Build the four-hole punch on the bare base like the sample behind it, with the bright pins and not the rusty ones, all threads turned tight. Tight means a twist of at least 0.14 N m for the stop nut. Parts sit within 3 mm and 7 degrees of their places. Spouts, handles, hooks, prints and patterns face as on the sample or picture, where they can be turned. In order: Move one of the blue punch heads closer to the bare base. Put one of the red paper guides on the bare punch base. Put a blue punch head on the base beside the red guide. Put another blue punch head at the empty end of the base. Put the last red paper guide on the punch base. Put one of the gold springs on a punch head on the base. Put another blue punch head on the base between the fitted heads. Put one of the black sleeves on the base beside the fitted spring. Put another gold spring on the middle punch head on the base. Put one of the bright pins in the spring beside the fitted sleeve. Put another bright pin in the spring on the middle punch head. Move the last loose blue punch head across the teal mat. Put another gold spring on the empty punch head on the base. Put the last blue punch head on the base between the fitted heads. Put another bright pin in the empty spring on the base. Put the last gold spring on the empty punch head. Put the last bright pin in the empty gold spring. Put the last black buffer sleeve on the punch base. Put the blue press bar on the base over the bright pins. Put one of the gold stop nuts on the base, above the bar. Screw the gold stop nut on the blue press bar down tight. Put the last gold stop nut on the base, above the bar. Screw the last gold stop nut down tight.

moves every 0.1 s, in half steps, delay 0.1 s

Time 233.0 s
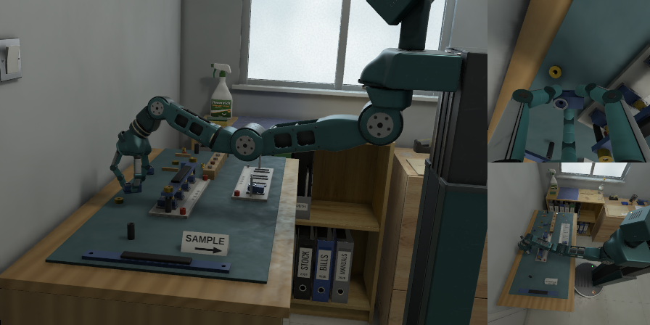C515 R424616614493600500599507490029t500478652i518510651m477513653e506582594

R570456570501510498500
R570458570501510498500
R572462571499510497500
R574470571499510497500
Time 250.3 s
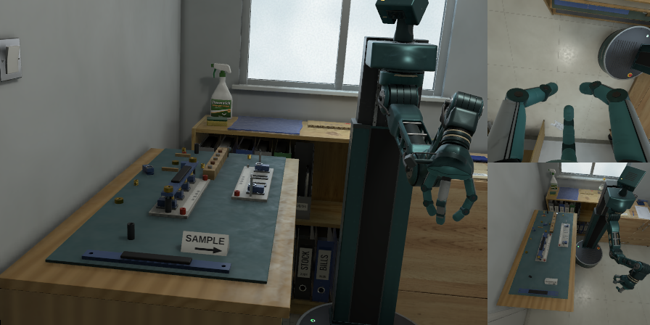C515 R612599527500600500552500586042t500471652i525514653m474515653e622591585

hold
B499500499
B497500499
B496500499
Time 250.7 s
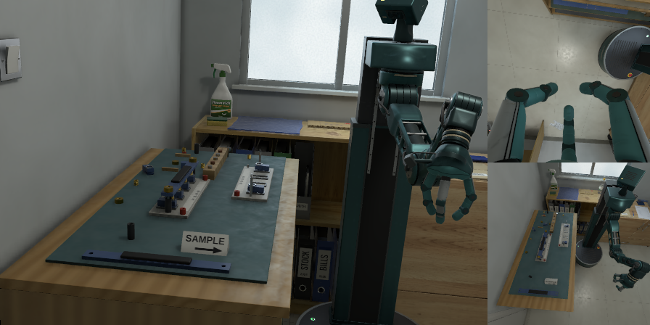C515 R612600527500600501552499586042t500471652i525514653m474515653e622591586

B496500500
B494500500
B493500500
B493500500
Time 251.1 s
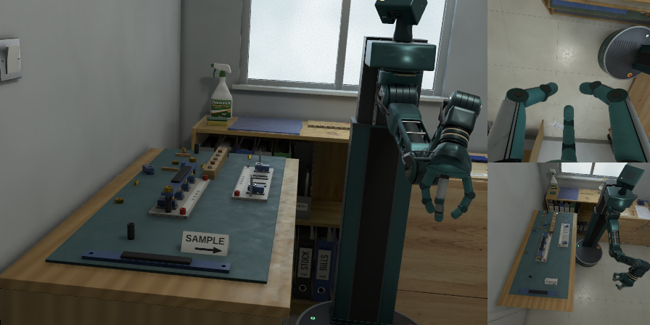C515 R612600529500600501552499586042t500471652i525514653m474515653e622591589

B492500500
B491500500
B491500500
B491500500
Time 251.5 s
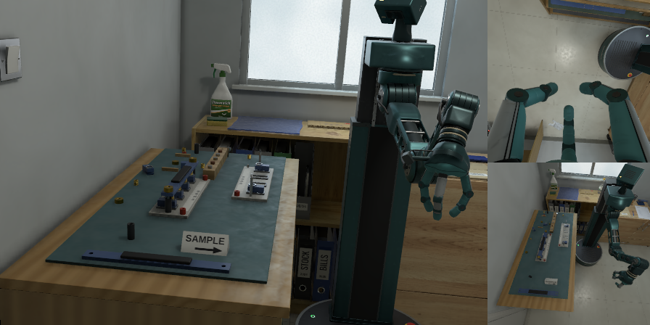C515 R613600533500600501552500585042t500471652i525514653m474515653e622591592

B490500500
B489500500
B489500501
B489500501
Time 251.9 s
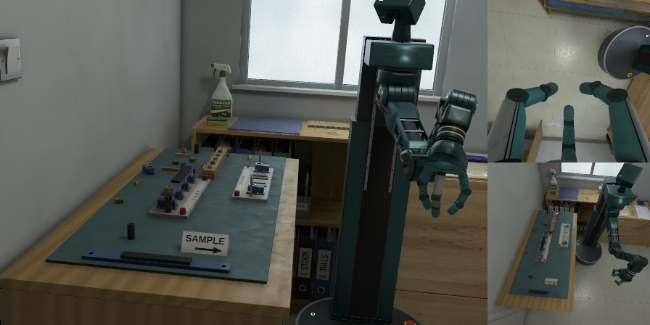C515 R613600537500600501552499585042t500471652i525514653m474515653e623591597

B489500500
R500500500 B489500500
B490500500
B490500500
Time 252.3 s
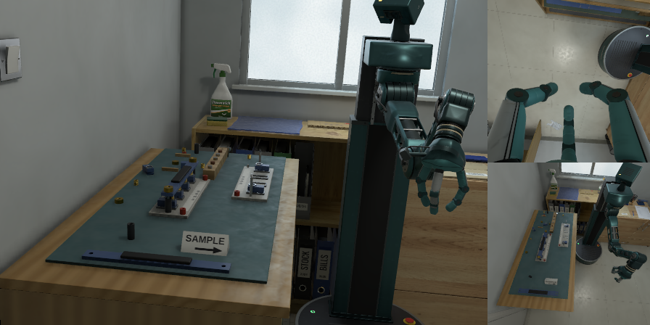C515 R614600542500600500552500586042t500471652i525514653m474515653e624591601

B490500500
B490500500
B491500500
B492500500
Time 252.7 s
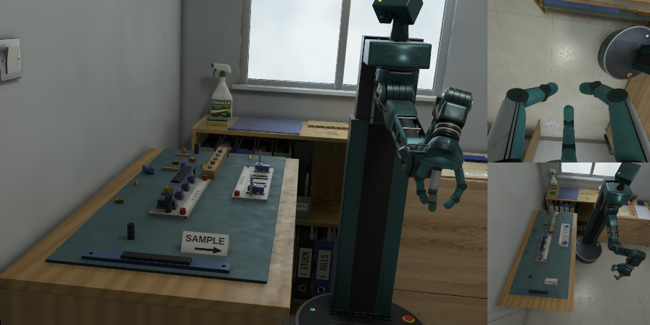C515 R615600545500600500552500586042t500471652i525514653m474515653e624591604

B493500500
B494500500
B495500500
B495500500
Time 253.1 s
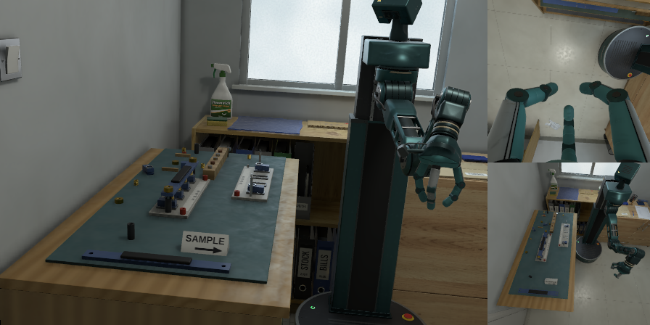C515 R615600549500600500552500586042t500471652i525514653m474515653e625591608

B496500500
hold
B499500500
hold
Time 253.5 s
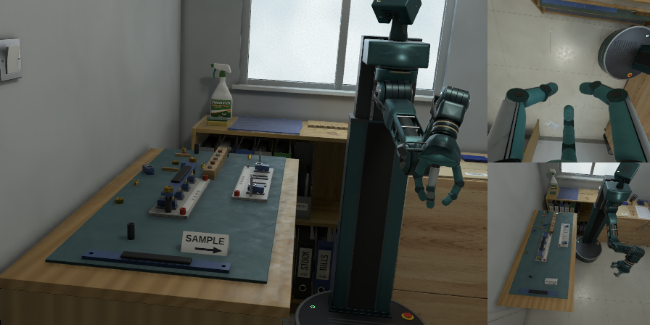C515 R615599550500600500552500586042t500471652i525514653m474515653e625591609

hold
B499500500
B498500500
B498500500
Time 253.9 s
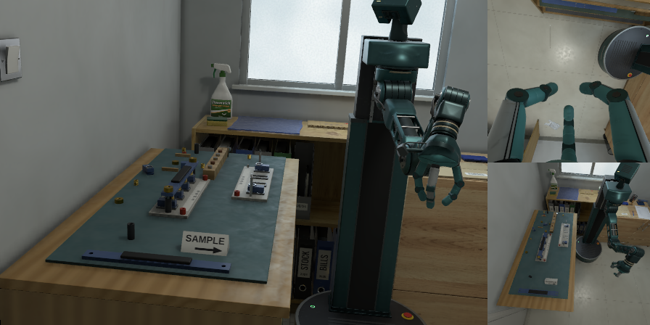C515 R615600550500600501552499586042t500471652i525514653m474515653e625591610

B498500500
B497500500
B496500500
B496500500
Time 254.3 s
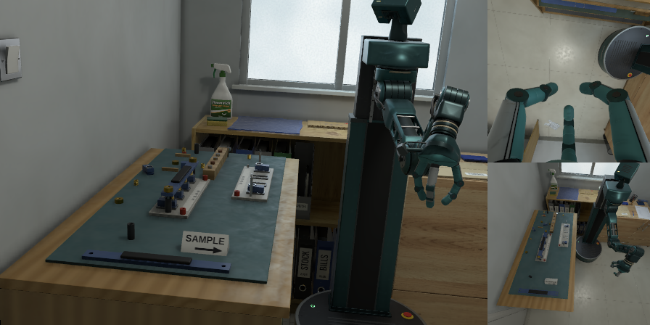C515 R616600551500600501552499586042t500471652i525514653m474515653e625591611

B496500500
B495500500
B495500500
B495500500
